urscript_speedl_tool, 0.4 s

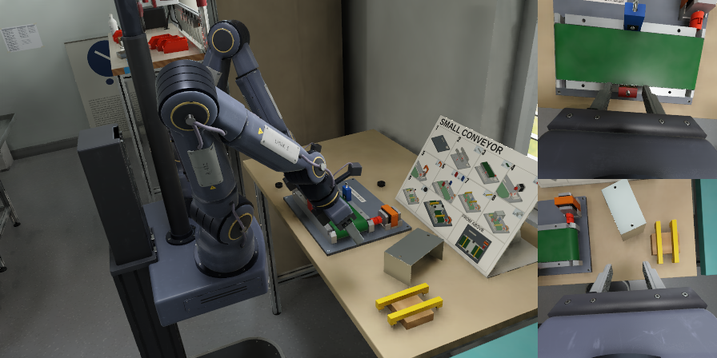R 128 616 847, 44 88 16, 33 0 -94, 54. L 55 707 1154, 33 94 12, 33 0 -95, 54. Base. Camera 789, -5 47 88, 99 11 0

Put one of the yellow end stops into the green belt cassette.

speedl(in_tool([0.010, 0.051, 0.060, 0.02, 0.02, 0.01]), a=5) # right
rq_move(181) # right
speedl(in_tool([0.017, 0.000, -0.072, 0.00, 0.00, 0.00]), a=5) # left
rq_move(130) # left
set_base([0.000, 0.000, 0.000])
